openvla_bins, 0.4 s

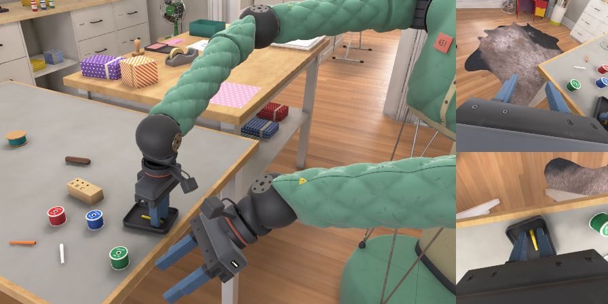R -154 145 843, -9 84 53, -40 46 -79, 22. L -94 200 596, -80 59 2, -33 -48 81, 58. Camera 573, 1 -86 -50

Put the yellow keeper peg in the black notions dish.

130 82 101 128 128 128 50 128 128 128 128 128 128 133
